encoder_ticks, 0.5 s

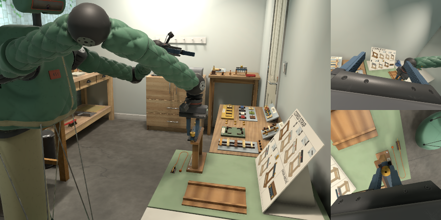R joints 111 25 -126 96 -73 62 155, 812 -76 172, 0 0 -100, -100 9 0, 23. L joints 43 63 -28 135 38 -43 -128, 719 243 477, 87 -49 -7, -47 -87 16, 110. Torso joints 761. Base. Camera 961 -1216 597, -22 94 -27, 97 23 1
3309,2338,610,3141,1223,2755,3814,23,2533,2760,1726,3583,2476,1564,593,110,761,0,0,2048

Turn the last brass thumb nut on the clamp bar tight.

3312,2336,604,3141,1227,2752,3878,34,2533,2760,1726,3583,2476,1563,593,110,761,0,0,2048
